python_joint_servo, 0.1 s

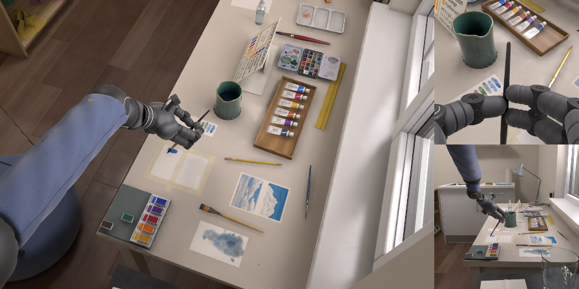R joints 110 30 -120 120 -37 -32 -130, 799 30 845, 61 36 -70, 50 -86 -1, 0, tips 0 -12 158, 15 8 161, -15 9 161. Torso joints 540. Base. Camera 864 -619 1823, 0 52 -85, 100 6 4
arm.servo_j([1.913, 0.523, -2.096, 2.099, -0.642, -0.561, -2.273])
arm.gripper.move(0.000)
arm.move_thumb(0.000, -0.012, 0.158)
arm.move_index(0.015, 0.008, 0.161)
arm.move_middle(-0.015, 0.009, 0.161)
torso.move(0.540)
base.move(0.000, 0.000, 0.000)

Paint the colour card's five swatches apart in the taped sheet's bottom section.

arm.servo_j([1.904, 0.523, -2.098, 2.097, -0.635, -0.567, -2.281])
arm.move_thumb(0.000, 0.007, 0.141)
arm.move_index(0.015, -0.004, 0.154)
arm.move_middle(-0.015, -0.001, 0.158)
